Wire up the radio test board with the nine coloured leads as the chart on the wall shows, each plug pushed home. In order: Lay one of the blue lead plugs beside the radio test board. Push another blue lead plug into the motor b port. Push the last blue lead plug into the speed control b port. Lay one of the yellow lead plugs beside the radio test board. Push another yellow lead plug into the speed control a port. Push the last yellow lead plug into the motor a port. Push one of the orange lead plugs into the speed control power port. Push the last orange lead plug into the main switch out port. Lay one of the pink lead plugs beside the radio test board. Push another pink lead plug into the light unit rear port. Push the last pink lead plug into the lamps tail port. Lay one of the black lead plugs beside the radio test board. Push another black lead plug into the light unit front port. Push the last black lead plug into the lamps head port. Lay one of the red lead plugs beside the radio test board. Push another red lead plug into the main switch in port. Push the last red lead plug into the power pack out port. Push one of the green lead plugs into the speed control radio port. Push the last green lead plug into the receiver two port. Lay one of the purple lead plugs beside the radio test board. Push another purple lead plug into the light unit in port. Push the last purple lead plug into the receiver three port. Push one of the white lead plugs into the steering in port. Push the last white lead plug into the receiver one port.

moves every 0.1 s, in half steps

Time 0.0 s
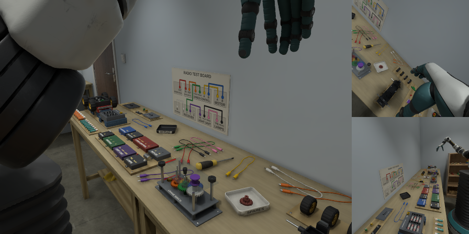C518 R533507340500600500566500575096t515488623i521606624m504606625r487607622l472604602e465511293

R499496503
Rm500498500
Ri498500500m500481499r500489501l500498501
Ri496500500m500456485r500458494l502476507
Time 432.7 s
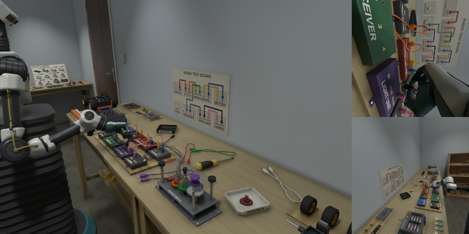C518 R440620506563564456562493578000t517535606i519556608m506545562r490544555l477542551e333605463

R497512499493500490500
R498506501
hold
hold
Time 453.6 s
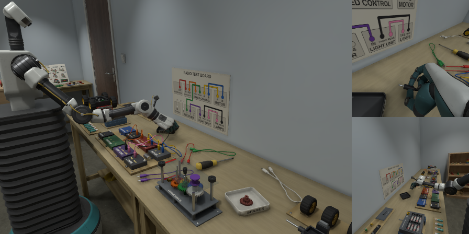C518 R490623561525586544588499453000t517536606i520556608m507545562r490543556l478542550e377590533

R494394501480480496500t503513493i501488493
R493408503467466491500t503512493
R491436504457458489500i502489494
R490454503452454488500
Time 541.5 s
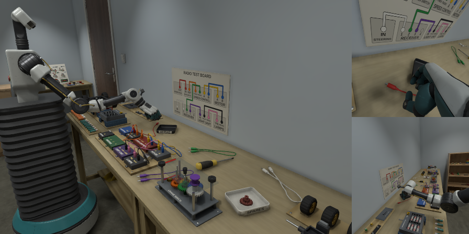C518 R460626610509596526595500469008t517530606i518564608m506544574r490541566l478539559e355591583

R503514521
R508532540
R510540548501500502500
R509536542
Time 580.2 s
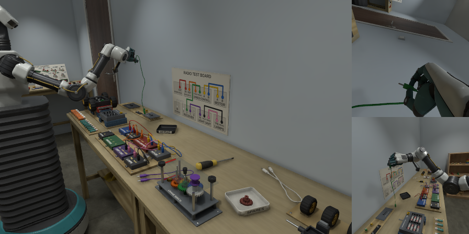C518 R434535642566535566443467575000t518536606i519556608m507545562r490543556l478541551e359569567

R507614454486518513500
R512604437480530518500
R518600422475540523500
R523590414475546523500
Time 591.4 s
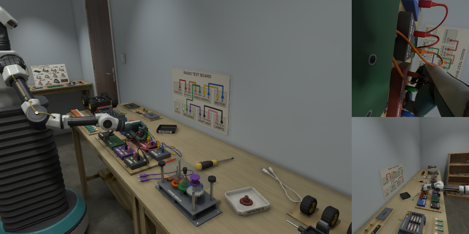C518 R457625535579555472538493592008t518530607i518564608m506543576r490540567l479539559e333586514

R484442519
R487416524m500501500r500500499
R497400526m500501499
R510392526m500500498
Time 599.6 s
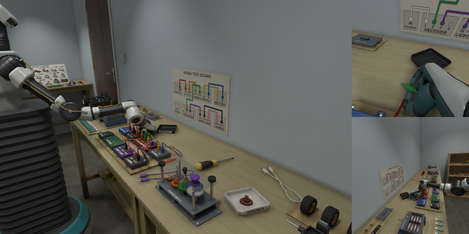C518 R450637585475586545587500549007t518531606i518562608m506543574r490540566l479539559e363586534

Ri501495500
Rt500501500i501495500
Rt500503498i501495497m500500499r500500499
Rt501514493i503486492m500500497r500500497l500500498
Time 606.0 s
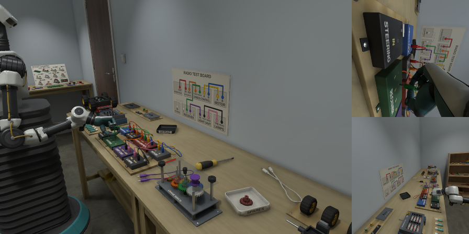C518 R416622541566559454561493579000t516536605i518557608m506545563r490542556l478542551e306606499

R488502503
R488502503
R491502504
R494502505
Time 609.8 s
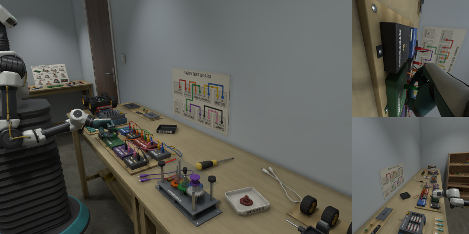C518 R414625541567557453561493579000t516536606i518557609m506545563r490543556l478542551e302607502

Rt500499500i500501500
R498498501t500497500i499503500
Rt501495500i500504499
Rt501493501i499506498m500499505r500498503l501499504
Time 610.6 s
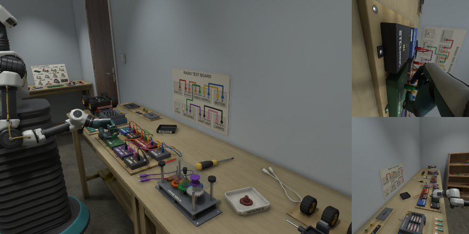C518 R413625541567558453561493579009t517530607i518564608m506543572r490541562l478539557e302607502

Rr500499503l500500502
Rm500500502
Rr500500502l501500501
Rm500501502l501500501
Rr500500501
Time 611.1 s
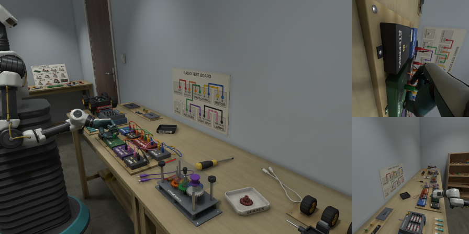C518 R414625542567558453561493579008t517530607i518564608m506543574r490540565l479539559e302607503

R492490506r500500501
R481476516
R477464522
R490456520
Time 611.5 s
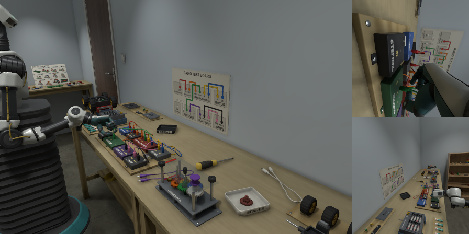C518 R410621544567558453561493579009t517530607i518564608m506544575r490540566l479539559e299608506

R515440517502500499500
R544416514502502499500
R560404509m500500499
R560410505501502502500
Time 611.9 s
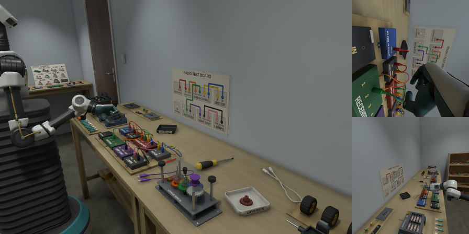C518 R419605546567558453562492578009t517530607i518564608m506544574r490540566l479539559e311609509

R557428488503506505500
R560436467505514511500
R564450438506524517500
R565460413509536520500
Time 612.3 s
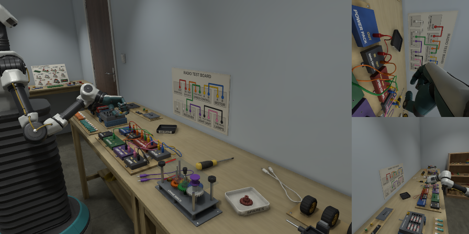C518 R431594537555565448571495570009t517530607i518564608m506544574r490540566l479539559e332601503

R560474394512546521500
R550482383516552519500
R542486375517558516500
R536488372517562512500
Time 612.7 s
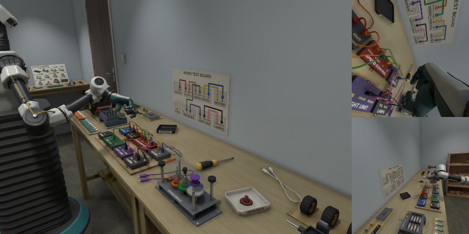C518 R441592513525577441592500539009t517530607i518564608m506544574r490540566l479539559e347582486

R531490370515564508500
R526490368516568506500
R520488371516568501500
R515486373517568499500
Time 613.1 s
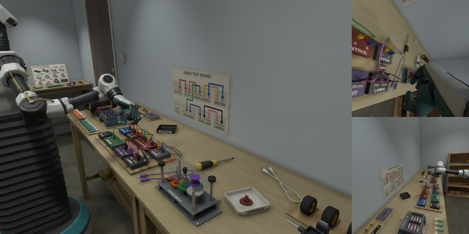C518 R445591487495584446600502493009t517530607i518564608m506544574r490540566l479539559e353567478

R509484371515570495500
R507484375514568493500
R501484382514566491500
R498482394513560489500
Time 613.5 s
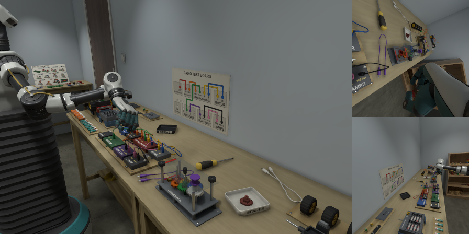C518 R446588462477590463586501449009t517530607i518564608m506544574r490540566l479539559e357561477

R495482407509554491500
R492486424507544492500
R493492452504530494500
R494494478
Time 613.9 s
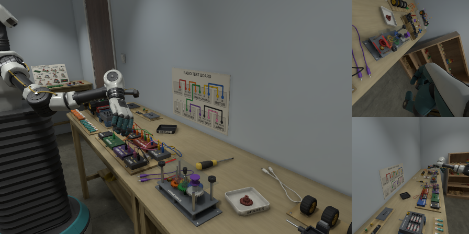C518 R445586449473593474569501428009t517530607i518564608m506544574r490540566l479539559e362559482

hold
hold
hold
R496498502500500500500
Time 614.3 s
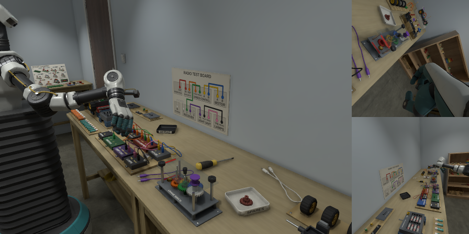C518 R445586449473593474568500427009t517530607i518564608m506544574r490540566l479539559e362559482

hold
B506494500
B515484500
B526473499
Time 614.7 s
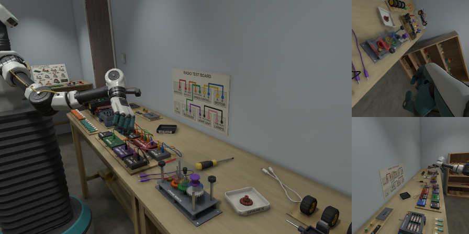C518 R449585448473593474568499427009t517530607i518564608m506544574r490540566l479539559e366559482

B534464499
B540459500
B541457500
B538460499
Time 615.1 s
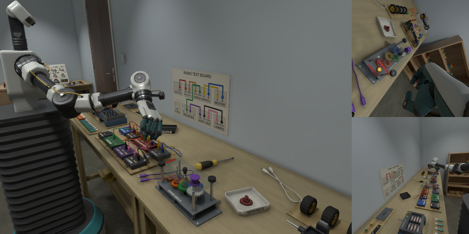C518 R475588442472593475568501427009t517530607i518564608m506544574r490540566l479539559e388559478

B533466499
B525475500
B514486500
hold
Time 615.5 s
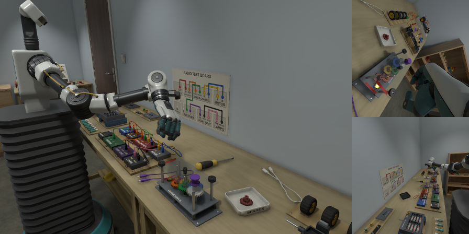C518 R488587440472593475568500427009t517530607i518564608m506544574r490540566l479539559e403559473

hold
hold
hold
hold
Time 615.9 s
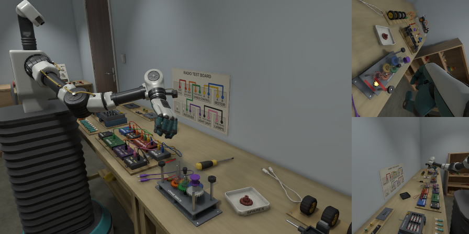C518 R486586440473593475568500426009t517530607i518564608m506544574r490540566l479539559e403559474

hold
hold
hold
hold
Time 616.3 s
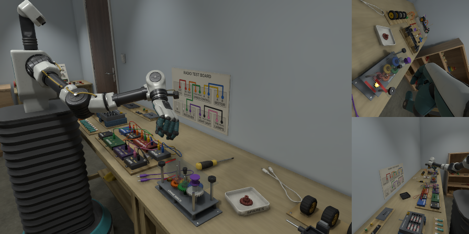C518 R487587440472593475568500426009t517530607i518564608m506544574r490540566l479539559e403559474

hold
hold
R483514506502506499500
R469534510504512498500
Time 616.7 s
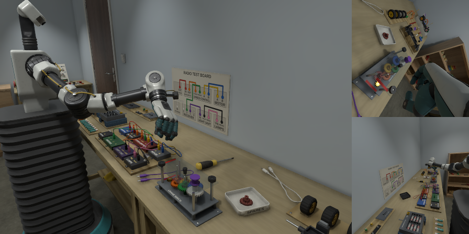C518 R485589441472593476566500425009t517530607i518564608m506544574r490540566l479539559e403559473

R451552514504518498500
R443562516504524498500
R434574520504528498500
R429582523504532500500
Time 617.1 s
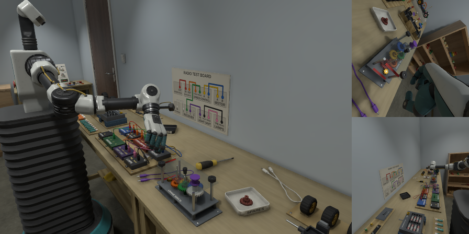C518 R474603444470594483553501415009t517530607i518564608m506544574r490540566l479539559e395555463

R429584523501534502500
R433580521499532503500
R439572520499528503500
R448558516496524502500
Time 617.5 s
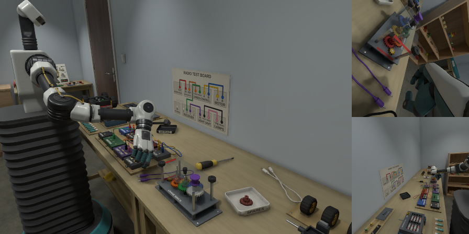C518 R462619448466593489534502406009t517530607i518564608m506544574r490540566l479539559e390560461

R458546514496520502500
R468536511496516502500
R481518507
hold
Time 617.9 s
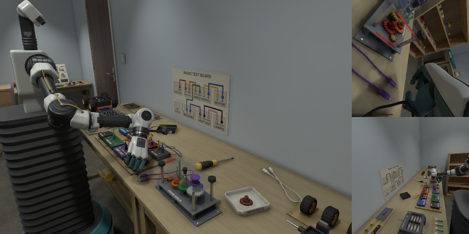C518 R456626450464593490525500403009t517530607i518564608m506544574r490540566l479539559e387568464

R496496502
R496496502
hold
R510504502500502500500
R530520508
R545534516
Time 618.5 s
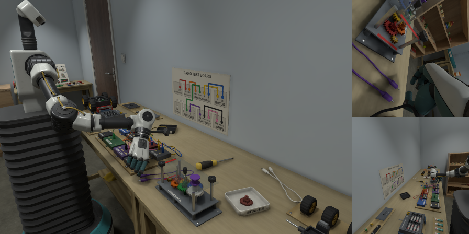C518 R459627450464593491524500403009t517530607i518564608m506544574r490540566l479539559e389574470

R550538521
R542534518
R521530512
R499520503
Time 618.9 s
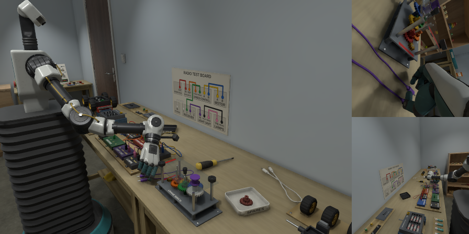C518 R467635454463593491524500403009t517530607i518564608m506544574r490540566l479539559e397582487

R477508493
R464500490
R460498490
R466498494
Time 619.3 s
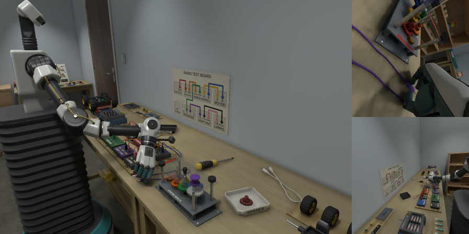C518 R462637452464593491524500403008t517530606i518564608m506544574r490540566l479539559e392582480

R479498497
R496498500
R511498504
R516498506
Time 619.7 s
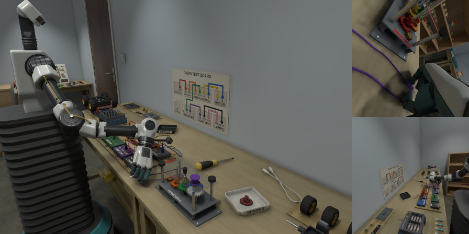C518 R461637452464593491524500403008t517530607i518564608m506544574r490540566l479539559e390581478

R510496506
hold
R496496502500500500500
hold
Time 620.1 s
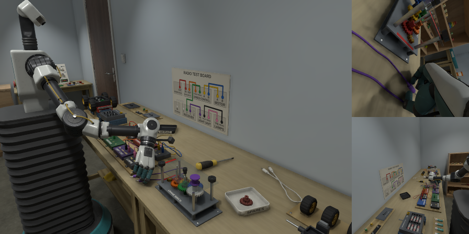C518 R462637452464593491524500403009t517530607i518564608m506544574r490540566l479539559e392582481

hold
R498496501
hold
hold
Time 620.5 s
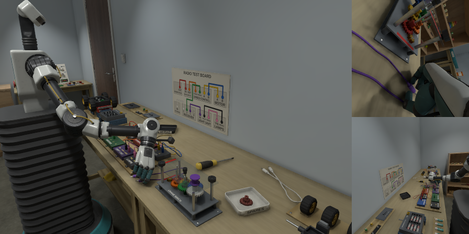C518 R462637452464593491524500403009t517530607i518564608m506544574r490540566l479539559e392582481

hold
hold
hold
hold
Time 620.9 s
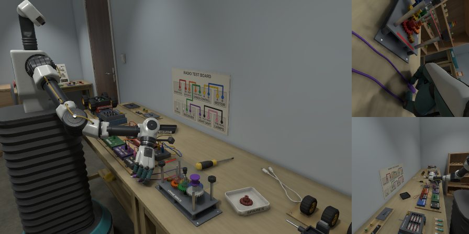C518 R462637452464593491524500403009t517530607i518564608m506544574r490540566l479539559e392582481

R498500501t500505500i500495500
R498502501
R496502502i501495500
Ri500495500
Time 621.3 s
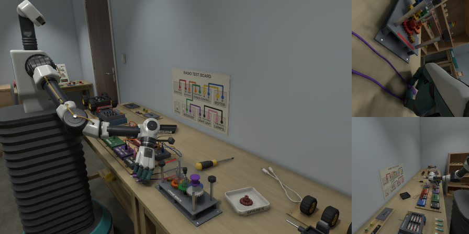C518 R462637452464593491524500403002t517534607i518560608m506544574r490540566l479539559e392582481

Rt501501498i501496498
Rt502512493i503487493m500500498r500500498l500500498
Rt503521486i505480486m500500497r500500497
Rt503523485i503478485m500500497r500500497l500500497
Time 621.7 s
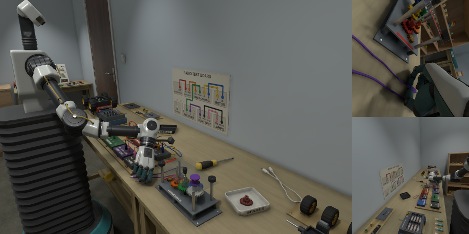C518 R462637452464593491524500403000t517536605i522557607m506544572r490540564l479539558e392582481

Rt504523486i501479485m500500497r500500497
Ri504478484m500500497r500500497l501501498
R496496502m500500497r500500497l501501498
R496492500t505522486m500500497r500500497l500501498
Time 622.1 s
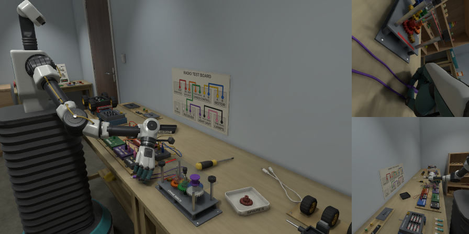C518 R462637452464593491524500403000t516537605i519557607m507544569r490540561l479540555e392582481

R496486500
R496476502t504519488i504480486m500500497r500501497l500500498
R498464501t504515492i503483490m500500497l500501498
R498458501t503511495i502487493m500500497r500501497l500501498
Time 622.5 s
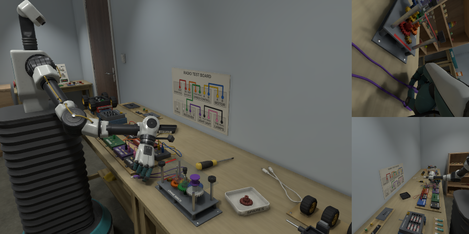C518 R462634452464593491524500403000t515537605i519557608m507544564r490541557l479541552e392580479

R498470501i502488493m500501498l500501498
Ri501487493r499501499
R496496502
hold
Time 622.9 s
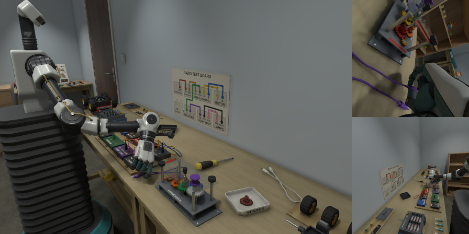C518 R462631452464593491524500403000t515537605i523556609m507545563r490541556l478542551e392579477

Rr500502500
hold
R503480501497496499500
R513450498490488498500
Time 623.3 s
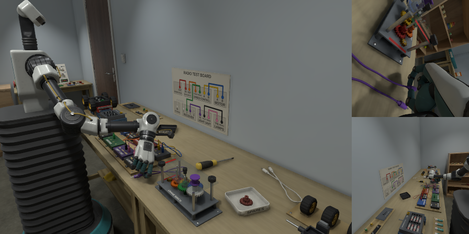C518 R462630452464593490525500403000t515537605i523556609m507545563r490543556l478542550e392579477

R521416497483478497500
R528388498478472495500
R528374498475470494500
R530366497471470494500
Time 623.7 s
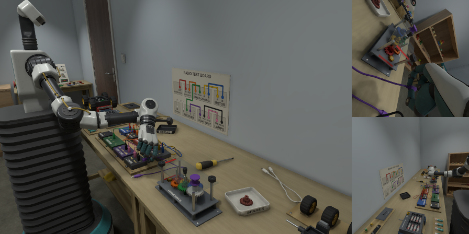C518 R468610451470591471541485410000t515537605i523556609m507545563r490543556l478542550e392572471

R526366499469472495500
R524364500467476496500t504513494i498487492
R520362499465478497500t504512494i497488492
R517362499463482498500t505513494i500486491
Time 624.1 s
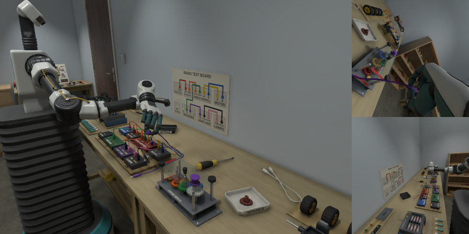C518 R473587449479584450554468422000t515537606i520556609m507545563r490543556l478542550e394563466

R513364500464486499500i501486491
R510364502463490498500t504513493
R505364502463496498500t504516491i504483488
R501364502465500497500t503519489i504481486
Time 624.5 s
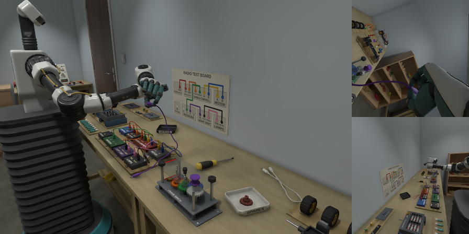C518 R477555448486567427560447440000t516536606i518556609m507545563r490543556l478542550e398560469

R496366500467508496500t504521487i505479484
R489362501467514496500t504523485i505478482
R484366503470522497500t506524484i506476480
R476364505474528497500
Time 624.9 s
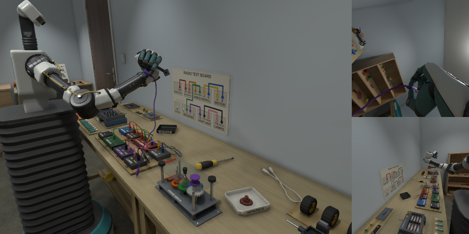C518 R475528448480550416553434448000t513537605i519556609m507545563r490543556l478542550e407561480

R472376507482532500500
R470394512492532502500i506476480
R475416526504522503500
R484428545514504507500
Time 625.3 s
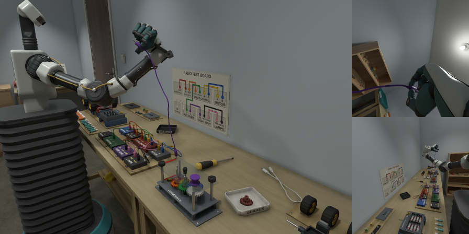C518 R469507450463545419543431442000t513537605i519556609m507545563r490543556l478542550e418553496

R494440571521480508500
R506452595527458509500
R515466606528442507500t506522486i505477481
R520476610526434503500t505518490i504480485m500501499r500501499
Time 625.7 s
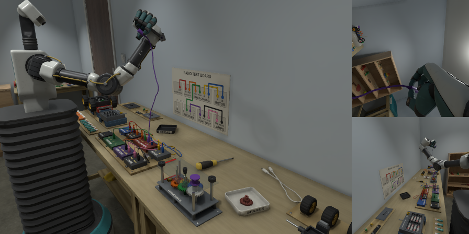C518 R471498467480557421561444444000t513537605i519556609m507545563r490543556l478542550e424548512

R523486609521432501500t504516491i503482487
R523490609518430500500t505518490i504480485
R522492611514428498500t506520488i504479483m500499501
R518492611511430495500t507522486i505477481r500499500
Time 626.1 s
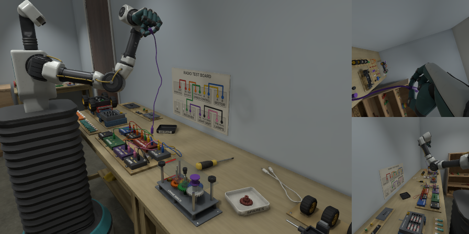C518 R478496490517567428582450472000t512537605i519556609m507546562r490544555l478542550e424548525

R517494614508430494500t507523485i505476480
R514494617508428494500i505476479
R510494619507428492500
R506492619504428489500
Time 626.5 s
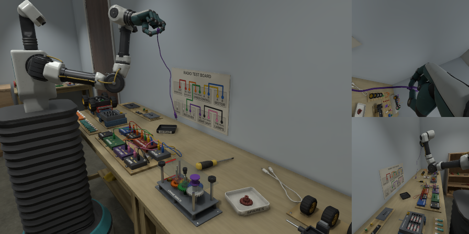C518 R482496514551569448584446511000t511537605i519555609m507545563r490543555l478542550e423550532

R500492620503430488500
R496492622502430486500
R490492622502428486500
R485490622501428484500
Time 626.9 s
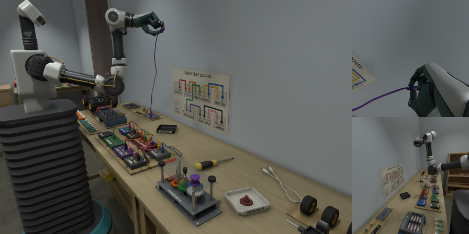C518 R483495536573564475567440544000t509538605i519555608m507545563r490543555l478542550e422555534

R478490621500430482500
R473490619502430481500
R468490615502432481500i504478481
R467490602502436481500
